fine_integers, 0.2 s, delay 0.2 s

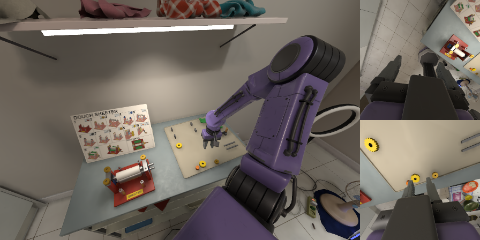R 311 -462 140, 1 1 -100, -55 -84 -1, 33. L 549 299 476, 0 0 -100, 0 -100 0, 94. Base. Head -42 42. Camera 112 -58 718, 55 -50 -67, -67 -74 0
31112,-46224,13995,-30006,8953,-72,3303,54937,29933,47552,-31410,-3,9,9400,0,0,0,-7398,7319

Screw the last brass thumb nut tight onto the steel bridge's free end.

24988,-48760,11330,-30890,5846,-19,5103,54964,30067,47507,-31413,-4,2,9400,-1,3,-1,-7386,7319
